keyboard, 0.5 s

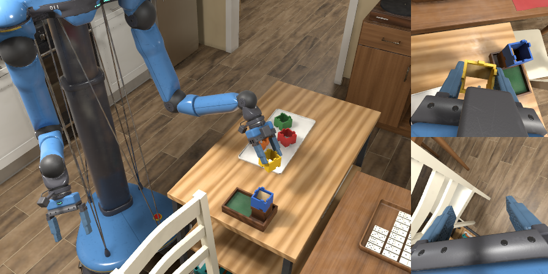R -458 1052 790, 24 79 -57, -97 24 -8, 94. L 202 1022 1086, 38 73 -57, -83 0 -55, 57. Base. Camera 1201, -2 65 76, 100 4 0

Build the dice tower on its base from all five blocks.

L> a12 r15 s43 e20 x10
